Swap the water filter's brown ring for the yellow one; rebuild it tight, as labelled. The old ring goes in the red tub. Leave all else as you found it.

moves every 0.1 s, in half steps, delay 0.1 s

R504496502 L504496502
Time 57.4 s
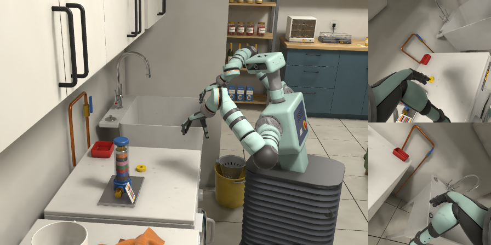C521 R533654730500600500409500542081t513490603i518589604m503590605e587602788 L513657633500600500591500458080t513510603i518411604m503410605e576655580

R504490500 L504488500e503490499
R507474499501500503500e513470490 L507474499499500502500e512468497
R509456499e524446484 L509458499501500503500e516446494
R509444499e524440484 L509446499e513436495
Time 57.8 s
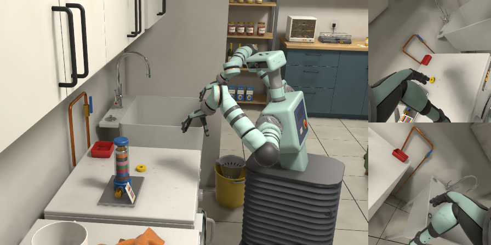C521 R533650730499600501409499542081t513490603i518589604m503590605e589599787 L513653633500600500591500458080t513510603i518411604m503410605e577652580

R504444500e521446487 L506444500e503436497
R499456502e514454488 L499454502e501444498
R496464505e511456489 L497460503e501450498
R496470505498500499500e508458490 L496468505e502454496
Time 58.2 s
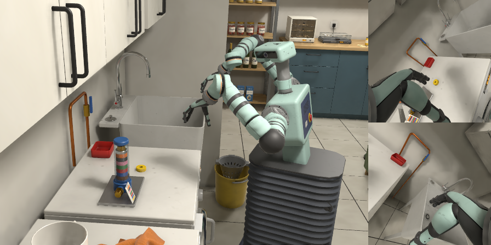C521 R534639730499600501409499542081t513490603i518589604m503590605e594586784 L514642633500600501591501458080t513510603i518411604m503410605e579639579

R498484504e503470493 L498482504498500499500e502466496
hold
hold
R501498503500500500500
